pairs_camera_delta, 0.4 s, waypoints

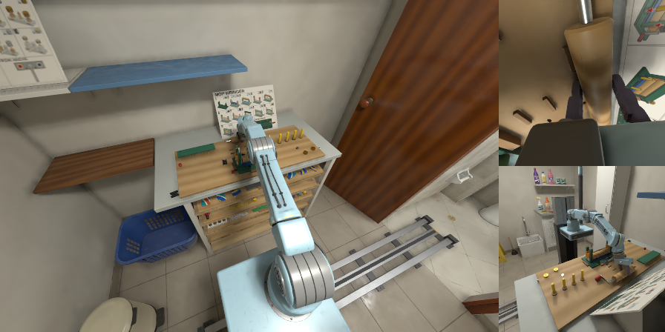R -47 -168 1087, -15 35 93, -32 -90 29, 39. Base. Camera 1543, 0 -70 -72

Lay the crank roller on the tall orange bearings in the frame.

position x=+0 y=-38 z=-39 rotation rx=+0.3 ry=-0.1 rz=+0.1 grip=-39 | base forward=+0 left=+1 turn_left=+0.0
